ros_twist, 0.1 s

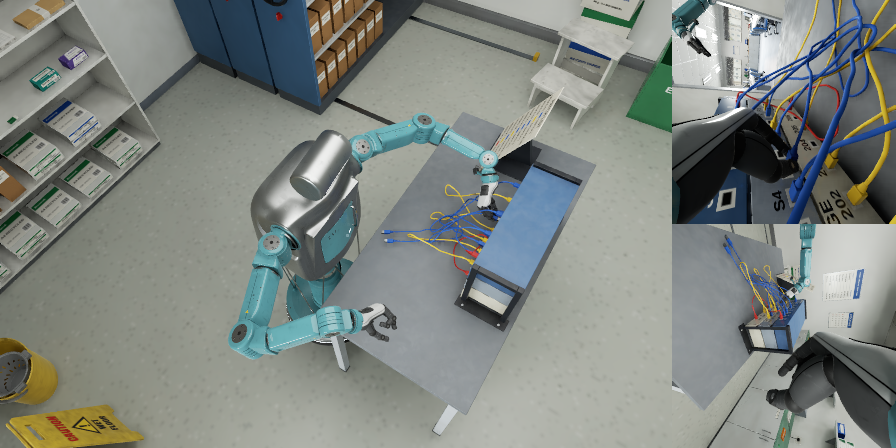R 515 -270 1190, 65 0 -76, 1 100 1, 14, tips 15 26 124, 15 68 126, 6 44 74. L 571 415 934, 62 -6 -78, 3 100 -5, 3, tips 15 -35 124, 15 -59 126, 7 -46 63. Base. Camera 734 -658 2526, -36 39 -85, 82 57 -9

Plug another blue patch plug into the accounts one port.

right_twist: {linear: {x: 0.000, y: 0.000, z: 0.000}, angular: {x: 0.00, y: 0.00, z: 0.00}}
right_gripper: {position: 0.014}
right_thumb: {thumb_x: 0.000, thumb_y: 0.000, thumb_z: 0.000}
right_index: {index_x: 0.000, index_y: 0.000, index_z: 0.000}
right_middle: {middle_x: 0.000, middle_y: 0.000, middle_z: 0.000}
left_twist: {linear: {x: 0.030, y: -0.001, z: -0.001}, angular: {x: 0.00, y: 0.00, z: 0.00}}
left_gripper: {position: 0.000}
left_thumb: {thumb_x: 0.000, thumb_y: 0.000, thumb_z: 0.000}
left_index: {index_x: 0.000, index_y: 0.000, index_z: 0.000}
left_middle: {middle_x: 0.000, middle_y: 0.000, middle_z: 0.000}
cmd_vel: {linear: {x: 0.000, y: 0.000}, angular: {z: 0.00}}
